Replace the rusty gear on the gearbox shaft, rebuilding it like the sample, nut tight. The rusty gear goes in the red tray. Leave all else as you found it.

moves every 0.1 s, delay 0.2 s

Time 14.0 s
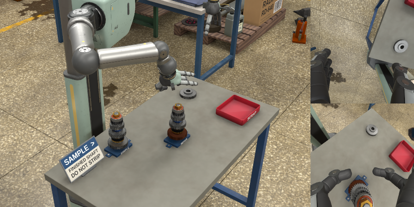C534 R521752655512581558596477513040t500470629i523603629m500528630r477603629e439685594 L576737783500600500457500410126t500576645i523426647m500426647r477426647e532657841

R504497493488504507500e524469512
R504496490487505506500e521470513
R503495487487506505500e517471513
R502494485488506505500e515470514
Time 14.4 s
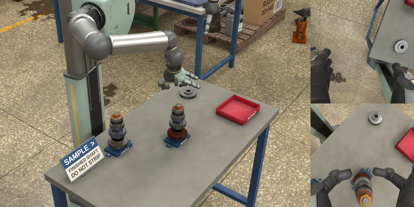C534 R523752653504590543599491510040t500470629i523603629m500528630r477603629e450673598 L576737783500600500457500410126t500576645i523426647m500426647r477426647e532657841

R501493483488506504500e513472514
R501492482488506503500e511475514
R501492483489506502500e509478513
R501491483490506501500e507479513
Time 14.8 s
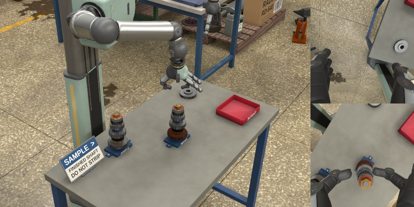C534 R525749646501597525600499501040t500470629i523603629m500528630r477603629e455660604 L576737783500600499457500410126t500576645i523426647m500426647r477426647e532657841

R500491483491506501500e505481512
R499491485492505501500e505484511
R499492487493504501500e504486509
R499493489494504500500e503488508
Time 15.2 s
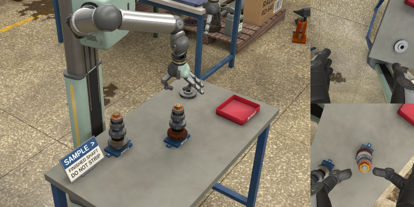C534 R526746638500600509600501491040t500470629i523603629m500528630r477603629e458649610 L576737783500600499457500410126t500576645i523426647m500426647r477426647e532657841

R499494491496503500500e503491507
R499495494497502500500
R499497496
R499499498499501500500
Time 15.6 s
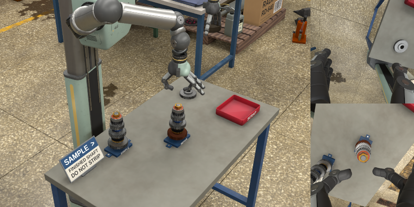C534 R526743634500600502599500486040t500470629i523603629m500528630r477603629e458645612 L576737783500600499457500410126t500576645i523426647m500426647r477426647e532657841

hold
hold
R498504500500499500500
R499510501500498500500e505511496
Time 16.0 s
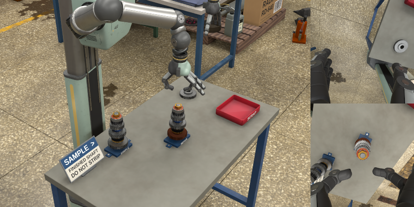C534 R526742632500600500599500484040t500470629i523603629m500528630r477603629e458645613 L576737783500600499457500410126t500576645i523426647m500426647r477426647e532657841

R499520501500497500500e507519493
R500528500500497499500
R500532500500496499500
R500531501500496500500e510525493
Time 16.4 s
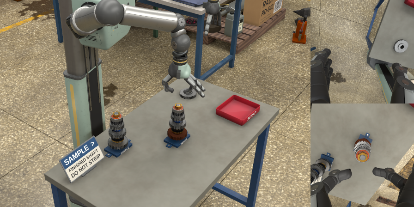C534 R526749633500600500599500488040t500470629i523603629m500528630r477603629e460651611 L576737783500600499457500410126t500576645i523426647m500426647r477426647e532657841

R499523501500497500500e508522494
R499514501
hold
R498501500
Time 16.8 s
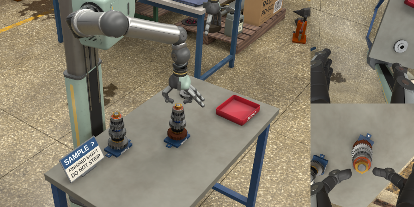C534 R527760633500600500600500492040t500470629i523603629m500528630r477603629e463658609 L576737783500600499457500410126t500576645i523426647m500426647r477426647e532657841

hold
hold
R499504500500499500500t500502500m500499500
R499508499t500506500m500495500
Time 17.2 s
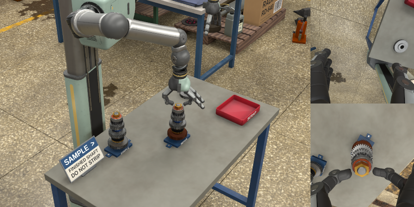C534 R527762633500600500600500493040t500470629i523603629m500528630r477603629e463659609 L576737783500600499457500410126t500576645i523426647m500426647r477426647e532657841

R499506499500499500500t500509500m500492500
Rt500511500m500489500
R499499501500499500500t500501499i500499501m500497499r500499501
Rt500505496i500495504m500490494r500495504
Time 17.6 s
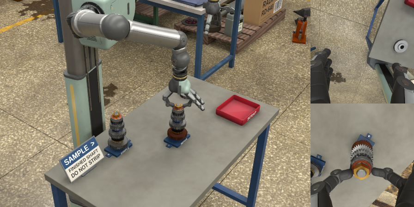C534 R527764633500600500600500494029t500476629i523603629m500522630r477603629e464660608 L576737783500600499457500410126t500576645i523426647m500426647r477426647e532657841

R500499500501499500500t500512492i500494505m500480486r500494505
Rt500517489i500494505m500474482r500494505
R499498500500499499500t500516490i500494505m500476484r500494505
R499498500499498499500t500520489i500494505m500472482r500494505
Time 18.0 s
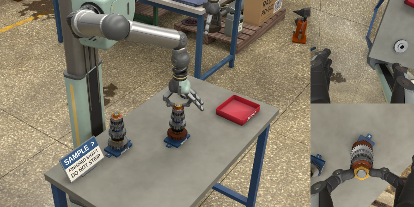C534 R527764633500600500600500495024t500477628i523599632m500519629r477599632e464660609 L576737783500600499457500410126t500576645i523426647m500426647r477426647e532657841

R499498500500495500500i500493505r500493505
R499499500500491500500i500493504r500493504
R499499500500486500500i500494504r500494504
R499499500500480500500t500519489i500494504m500473482r500494504e501505499
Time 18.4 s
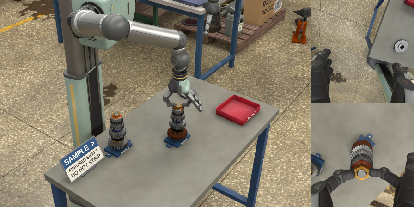C534 R527764633500600500600500498023t500478629i523593637m500519629r477593637e464660608 L576737783500600499457500410126t500576645i523426647m500426647r477426647e532657841

R499499500500468500500i500493504m500473483r500493504
R499499500500455500500t500518490i500496502r500496502
R499499500500449500500m500474484e502500501
R499499501500449500500t500517490i500499500r500499500
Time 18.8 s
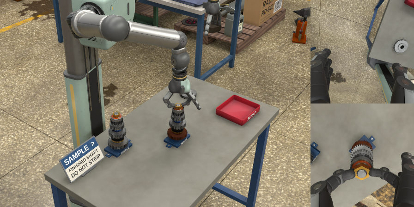C534 R527764633500600500592500538023t500478629i523583643m500519630r477583643e464660608 L576737783500600499457500410126t500576645i523426647m500426647r477426647e532657841

R499499500500448500500i500498501m500475484r500498501
R499499500500449500500i500497501m500475485r500497501e501504499
R499499500500448499500
R499499500501450499500t500516491i500497501m500476485r500497501
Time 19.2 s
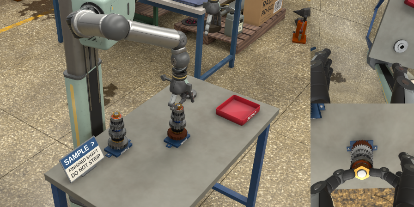C534 R526764633500600500549500587023t500478629i523582643m500519630r477582643e464660609 L576737783500600499457500410126t500576645i523426647m500426647r477426647e532657841

R499499500500450500500e503501501
R499499500499449500500
R499499500500448500500
R499499500500449499500e501502500
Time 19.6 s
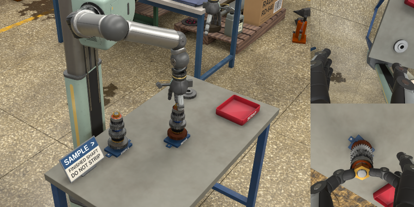C534 R526764633500600500466500594023t500478629i523579645m500519630r477579645e463661608 L576737783500600499457500410126t500576645i523426647m500426647r477426647e532657841

R499499500500449499500
R499499500500449499500e501502500
R499499500500448499500
R499499500500448499500
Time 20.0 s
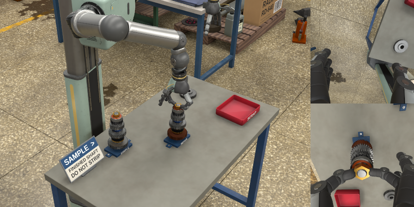C534 R526764633500600501415500552023t500478629i523579645m500519630r477579645e463661608 L576737783500600499457500410126t500576645i523426647m500426647r477426647e532657841

R499499500500449499500e502501501
R499499500500449499500e502506499
R499499500500448499500
R499499500500449499500e502500501
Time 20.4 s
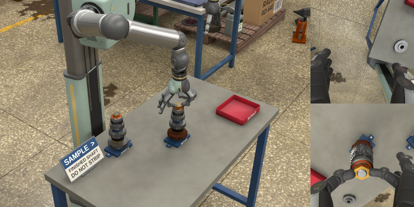C534 R526764633500600501402500478023t500478629i523578645m500519630r477579645e463660608 L576737783500600499457500410126t500576645i523426647m500426647r477426647e532657841

R499499500500449499500e501502500
R499499500500449499500
R499499500500450499500e502503500
R499499500500448500500
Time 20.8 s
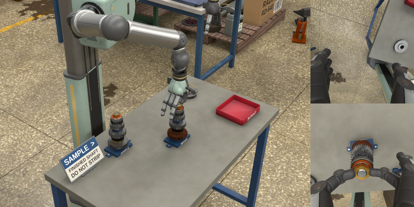C534 R526764633500600500446500416023t500479629i523578645m500519630r477579645e463661608 L576737783500600499457500410126t500576645i523426647m500426647r477426647e532657841

R499499500501449500500
R499499500501453500500
R499499500500470500500
R499499500500489500500
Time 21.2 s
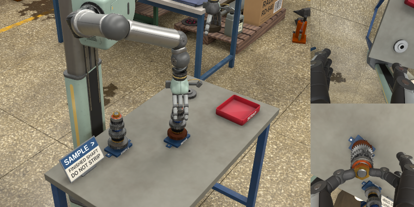C534 R526764633500600500518500402023t500478629i523578645m500519630r477578645e464660609 L576737783500600499457500410126t500576645i523426647m500426647r477426647e532657841

hold
hold
Rt500512494m500481490
Rt500504498m500493497
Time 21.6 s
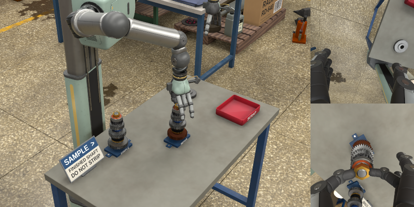C534 R527764633500600500544500410023t500478629i523578645m500519630r477578645e464658609 L576737783500600499457500410126t500576645i523426647m500426647r477426647e532657841

R499499499501501500500t500499500m500499500
Rm500501500
R499499500500501500500t500499500
R499499500500505500500m500501500
R499499500500522500500t500498500m500503500
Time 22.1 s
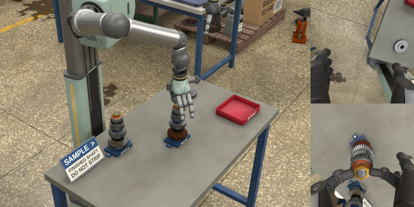C534 R527764633500600500543500410025t500476629i523578645m500520630r477578645e464659609 L576737783500600499457500410126t500576645i523426647m500426647r477426647e532657841

R499500499500541500500t500494499i500508496m500507500r500508496
R499500499500551500500t500492500i500514492m500508500r500514492
R498500500500554500500t500492499i500514492m500505500r500514492
R498499500500554500500t500497500i500513491r500513491
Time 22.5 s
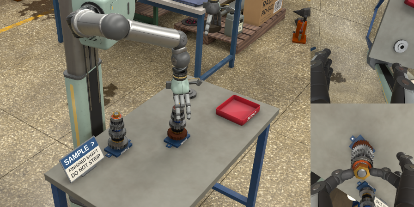C534 R527764633500600500502500400033t500473629i523582643m500524630r477582643e463662607 L576737783500600499457500410126t500576645i523426647m500426647r477426647e532657841

R498499500500554500500i500511492r500511492e500507498
R498499500500554501500t500502501i500509493r500509493
R499499501500554501500
R499500501500555500500i500503497r500503497
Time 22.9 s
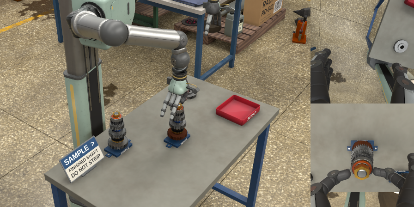C534 R526764632500600500437500423041t500469628i523596634m500528630r477596634e463665606 L576737783500600499457500410126t500576645i523426647m500426647r477426647e532657841

R498500500500554500500e501499501
R498499500500553500500
R499498501500553500500e503503501
R499500501500555501500e505499503
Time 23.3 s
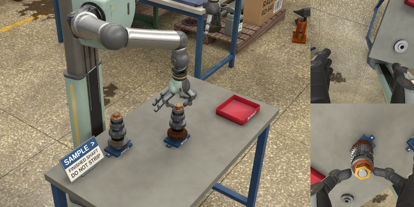C534 R526764633500600501400500494040t500470629i523601630m500528630r477601630e462667605 L576737783500600499457500410126t500576645i523426647m500426647r477426647e532657841

R500499500500554501500e504496503
R500499500500555500500
R499500500500554500500e501502500
R498500500500555500500e502498502
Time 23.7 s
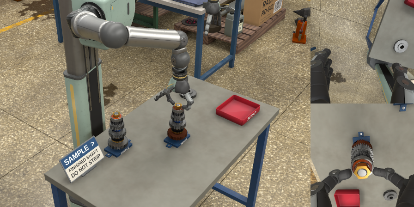C534 R527763633500600500433500574040t500470629i523602629m500528630r477602629e463667605 L576737783500600499457500410126t500576645i523426647m500426647r477426647e532657841

R499499500500554500500
R499499500500554501500e502499501
R499499500500554501500e504497503
R500499500500553500500
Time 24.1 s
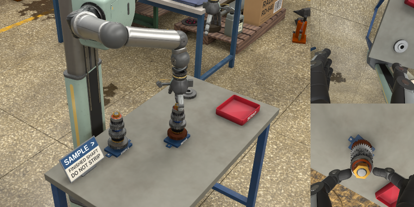C534 R527764633500600500509500600040t500470629i523602629m500528630r477602629e463667606 L576737783500600499457500410126t500576645i523426647m500426647r477426647e532657841

R499500500500554500500e501505499
R498499499500554500500e502497502
R498499499500554500500
R499499500500554500500e501502500
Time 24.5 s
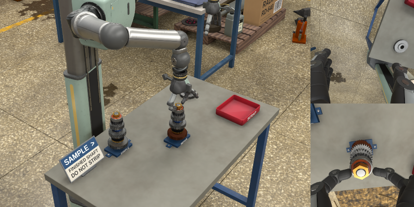C534 R527764633500600500578500562040t500470629i523602629m500528630r477602629e463667606 L576737783500600499457500410126t500576645i523426647m500426647r477426647e532657841

R499500499500551500500e502497502
R499499500500532500500
R498499500500511500500
hold
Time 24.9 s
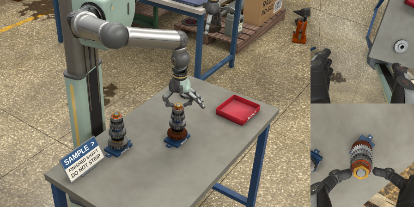C534 R527764633500600500600500498040t500470629i523602629m500528630r477602629e463667606 L576737783500600499457500410126t500576645i523426647m500426647r477426647e532657841

hold
R499500500t500502500i500501500m500498500r500501500
Rt500505500m500495500
R499500500500499500500t500509500m500492500
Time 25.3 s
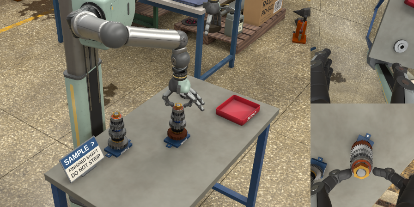C534 R527764633500600500599500488039t500471629i523603629m500528630r477603629e463666606 L576737783500600499457500410126t500576645i523426647m500426647r477426647e532657841

Rt500511499m500489500
R499499500500499500500t500502498i500498501m500495498r500498501
R499499500500495500500t500505496i500496504m500489494r500496504
R500499500500478500500t500511493i500494505m500482488r500494505e503495503
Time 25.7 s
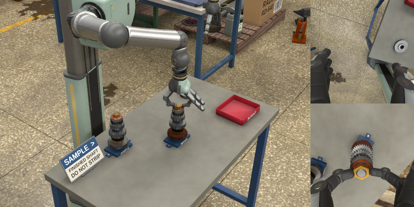C534 R527764633500600500599500489025t500477630i523602629m500520631r477602629e463666606 L576737783500600499457500410126t500576645i523426647m500426647r477426647e532657841

R499499500500460500500t500513493i500494505m500481488r500494505
R499498500500450499500t500516492i500494505m500479488r500494505
R499498500501447499500i500494505r500494505e501489504
R499498500501447500500i500493505m500478488r500493505
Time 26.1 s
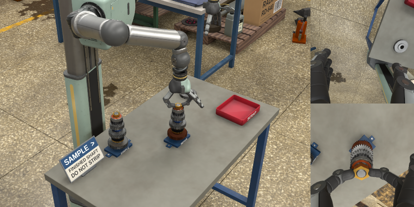C534 R527764633500600500595500530023t500477628i523597634m500518629r477597634e463665607 L576737783500600499457500410126t500576645i523426647m500426647r477426647e532657841

R499498500500446500500i500493505r500493505
R499498500500447499500i500496503m500477487r500496503
R499498500500446499500i500496502r500496502e501500501
R499499500500447499500i500499501r500499501
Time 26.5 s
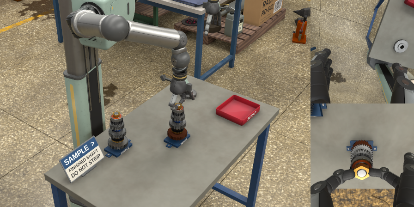C534 R527764633500600501545500590023t500478629i523590640m500519630r477590640e464661608 L576737783500600499457500410126t500576645i523426647m500426647r477426647e532657841

R499499500500446500500e502502500
R499499500499447500500i500498501r500498501
R499499500500447499500i500499500m500477486r500499500
R499499499500446499500e501501500
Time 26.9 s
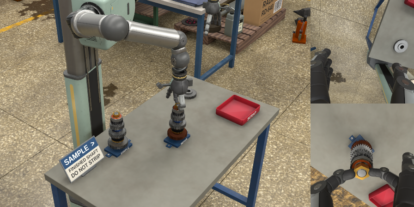C534 R526764633500600500457500590023t500478629i523588641m500519630r477588641e464660608 L576737783500600499457500410126t500576645i523426647m500426647r477426647e532657841

R499499499500447499500i500498501r500498501
R499499499500446499500i500495502r500495502e502501501
R499499499500446499500e501503500
R499499499500446499500
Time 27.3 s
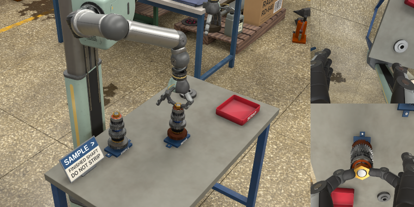C534 R526764633500600501409500541023t500478629i523586642m500519630r477586642e463660608 L576737783500600499457500410126t500576645i523426647m500426647r477426647e532657841

R500499499500446499500i500495502r500495502e502501501
R500499499500446499500e502502500
R500499499500446499500
R500499499500447499500e501502500
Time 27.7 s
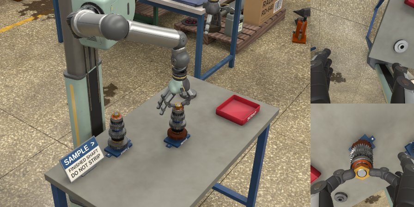C534 R526763633500600501412500453023t500478629i523579644m500519630r477579644e463661608 L576737783500600499457500410126t500576645i523426647m500426647r477426647e532657841

R500499499500446499500
R500499499500446499500
R500499500501446499500
R500499500501447499500
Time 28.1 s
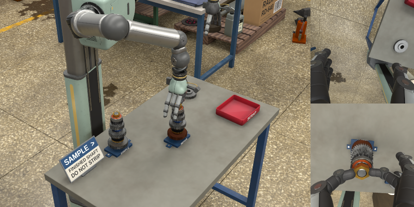C534 R526763633500600500463500407023t500478629i523577645m500519630r477577645e464660608 L576737783500600499457500410126t500576645i523426647m500426647r477426647e532657841

R500499500501449499500
R500499500500469500500
hold
hold
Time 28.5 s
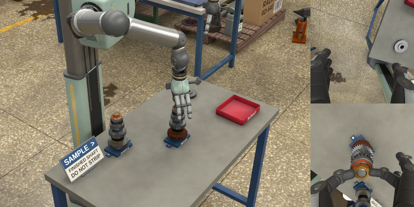C534 R526763633500600500538500407022t500478629i523577645m500519630r477577645e464657610 L576737783500600499457500410126t500576645i523426647m500426647r477426647e532657841

R499499500501500500500
hold
hold
Rt500511494m500482490
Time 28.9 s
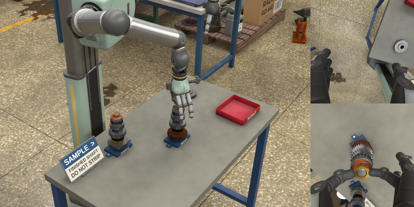C534 R526763633500600500539500408023t500478629i523577645m500519630r477577645e464656610 L576737783500600499457500410126t500576645i523426647m500426647r477426647e532657841

R499499499500501500500t500504498m500493497
Rt500499500m500499500
R499499500501501500500m500501500
R499499500501501500500
R499500500500505500500t500500499m500501500
